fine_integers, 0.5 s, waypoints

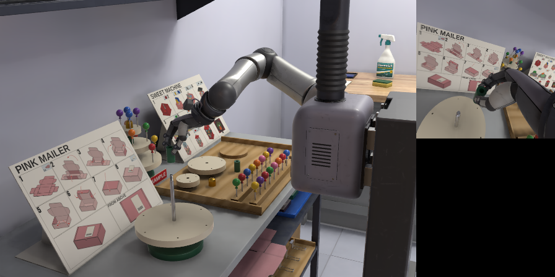R 444 49 261, 25 42 -87, 88 -48 2, 15, tips 13 24 104, 20 51 105, 6 52 105, -8 35 47. Base. Camera -163 1025 676, 43 -84 -32, -90 -44 -3
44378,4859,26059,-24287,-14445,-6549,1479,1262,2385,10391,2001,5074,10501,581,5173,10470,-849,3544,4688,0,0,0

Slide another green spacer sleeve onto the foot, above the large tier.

42239,8644,26591,-23355,-15646,-6127,25,1364,3647,10031,1891,4447,10302,537,4570,10209,-847,3548,4680,1,-2,1
